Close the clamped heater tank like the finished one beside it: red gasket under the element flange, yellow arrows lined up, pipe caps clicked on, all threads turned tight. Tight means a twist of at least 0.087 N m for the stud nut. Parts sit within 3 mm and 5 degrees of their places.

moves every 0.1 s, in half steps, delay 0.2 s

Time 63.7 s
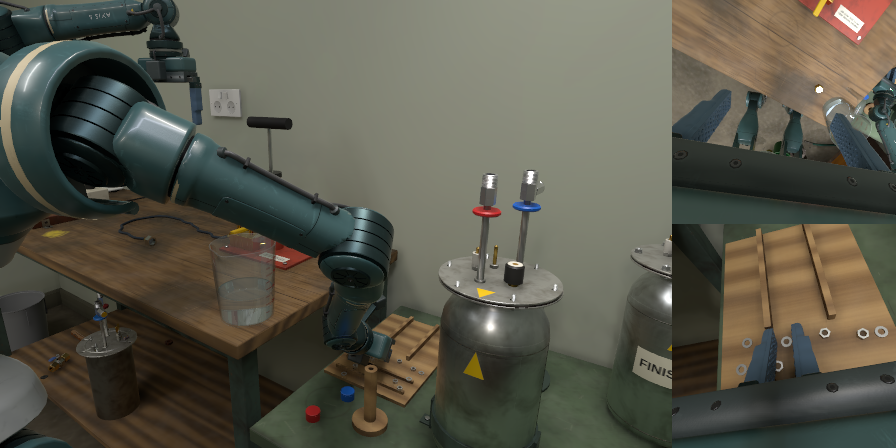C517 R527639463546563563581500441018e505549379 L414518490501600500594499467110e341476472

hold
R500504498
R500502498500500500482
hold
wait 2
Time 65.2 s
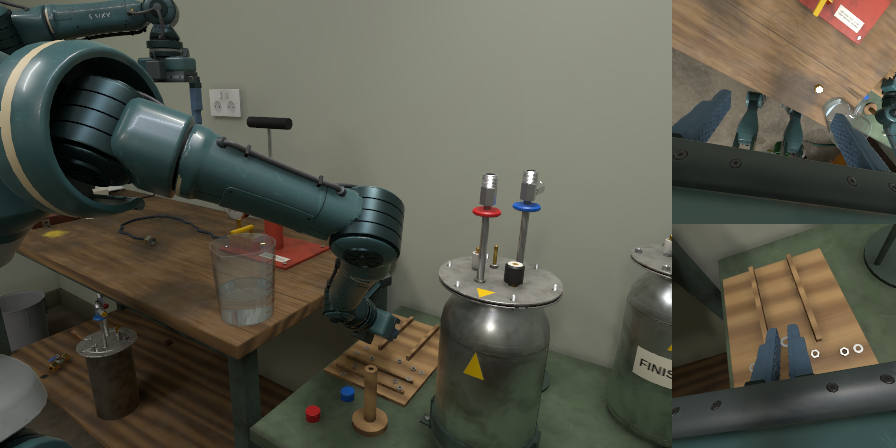C517 R533626464555563555571500429010e509542379 L414518490501600500594499467110e341476472

R577414507500538498500
R575418504500540500500
R572420499500540500500
R565422496499538498500
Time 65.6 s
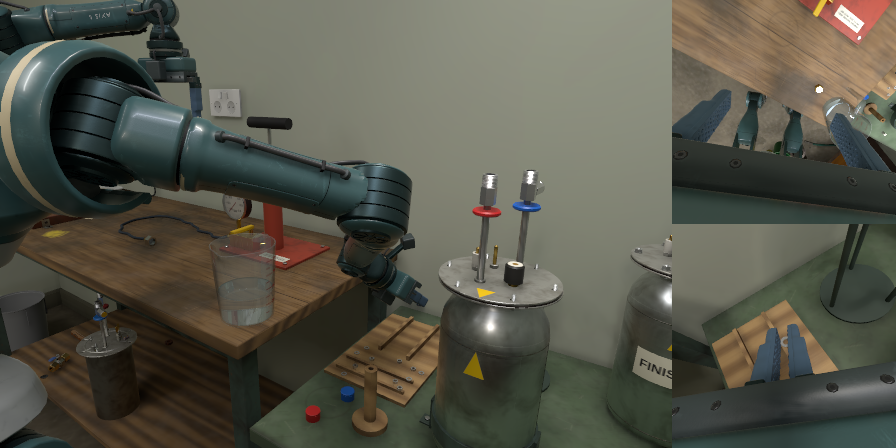C517 R549608466568563537548500412010e511535381 L414518490501600500594499467110e341476472

R562424491499538498500
R557428485500540500500
R554430481500540500500
R549432475500538498500
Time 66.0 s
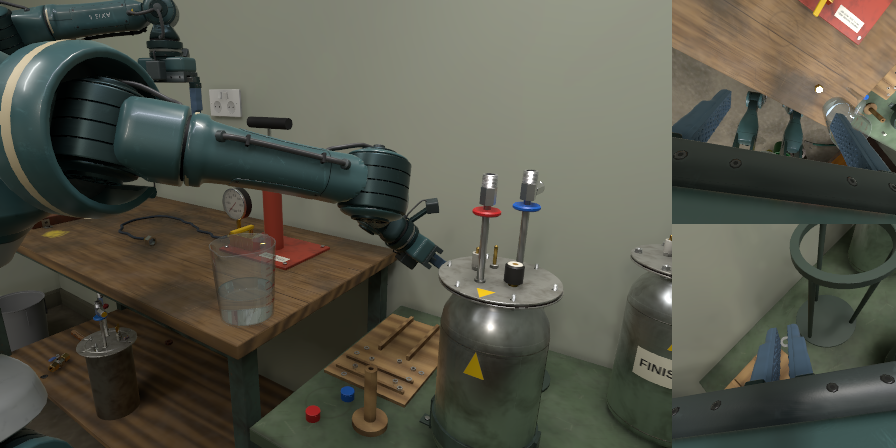C517 R563591464576563515520500402010e511530386 L414518490501600500594499467110e341476472

R542436471500538498500
R537442466500540498500
R534444461500540498500
R530450456500538498500e496480524
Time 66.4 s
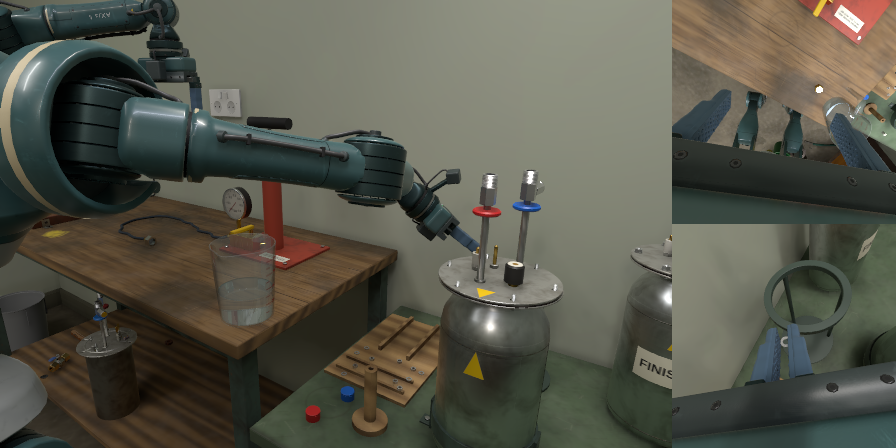C517 R573577458577563493491500400010e510526391 L414518490501600500594499467110e341476472

R525454449500538498500e498480518
R520460443500538500500e498484510
R515466440500538500500e499488506
R510470435500538498500e502488499
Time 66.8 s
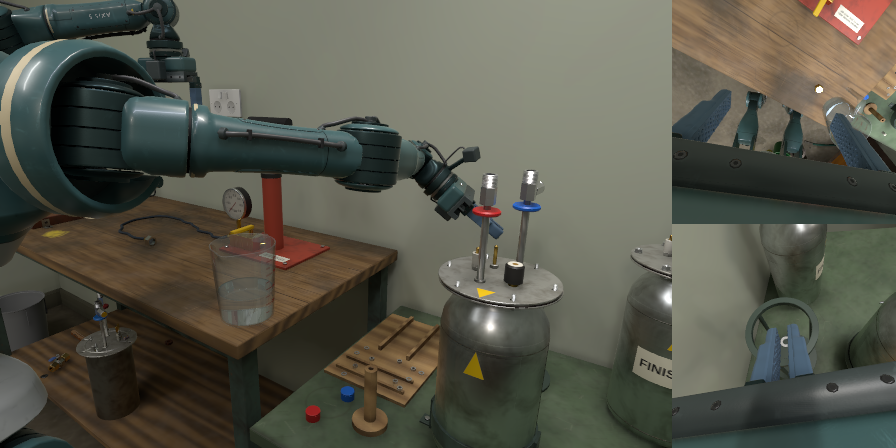C517 R579566448572563471463500407010e509522396 L414518490501600500594499467110e341476472

R505474429500540498500e503488495
R503482422498540500500
R499488423500538500500
R495492420500538500500
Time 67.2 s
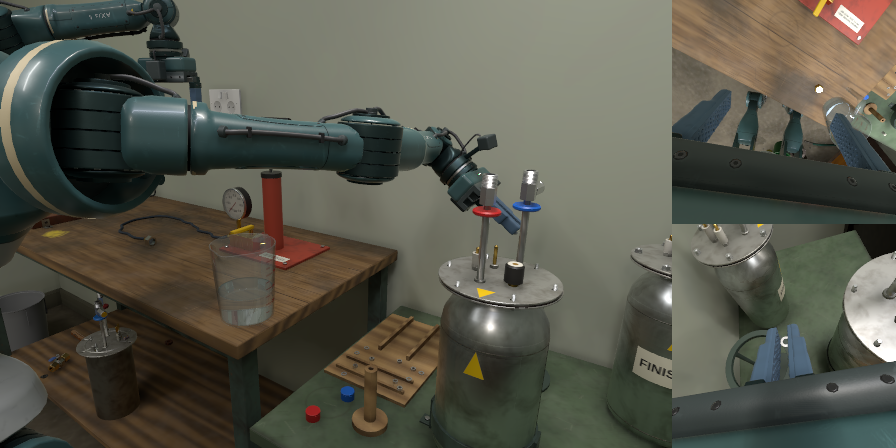C517 R581561433561563451437500422010e510520396 L414518490501600500594499467110e341476472

R492496418500538500500
R490502423500538500500
R490508432500534500500
R492512451498526500500
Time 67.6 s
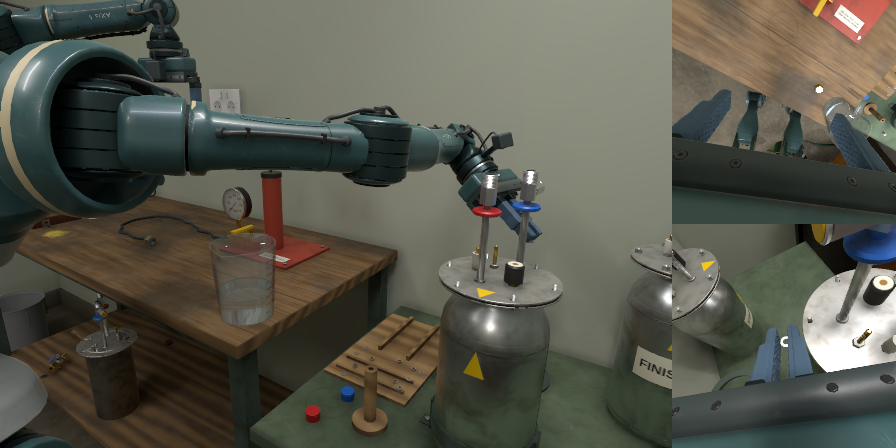C517 R579559416544563436418500443010e512519391 L414518490501600500594499467110e341476472

R495514472498518500500
R497508489500510500500
hold
hold
